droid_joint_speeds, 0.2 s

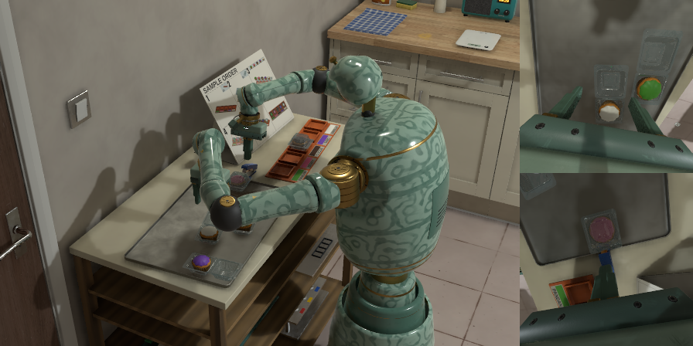R joints 106 23 -88 90 129 -103 6, 534 -50 90, -1 15 -99, 100 6 0, 0. L joints 96 51 -75 108 133 -124 12, 499 248 90, 1 -1 -100, -100 -5 -1, 84. Torso joints 235. Base. Camera -431 1733 1275, 39 -76 -53, -89 -45 -1

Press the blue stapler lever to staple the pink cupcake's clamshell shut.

[-0.06, 0.00, 0.00, -0.01, -0.06, 0.03, -0.04, 1.00, 0.00, 0.00, 0.00, -0.01, 0.00, 0.00, 0.00, 0.24, 0.000, 0.000, 0.000, 0.00]
